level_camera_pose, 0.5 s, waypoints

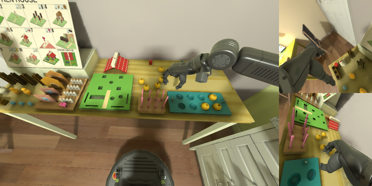R 158 376 317, 0 100 -1, -80 0 60, 43, tips 15 18 124, 24 76 126, 6 76 126, -10 40 66, -22 39 59. L -713 286 273, 0 100 0, 99 0 -11, 96, tips 15 12 123, 21 -106 124, 4 -106 125, -13 -107 122, -28 -104 102. Base. Camera 1243, 0 82 58, 100 0 0
R539594329500600499420500560043t500500500i500500500m500500500r500500500l500500500 L322572318500600500599500489096t500500500i500500500m500500500r500500500l500500500 B500500500

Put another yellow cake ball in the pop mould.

R524597338500600500419500558043 L322571318500600500599500489096
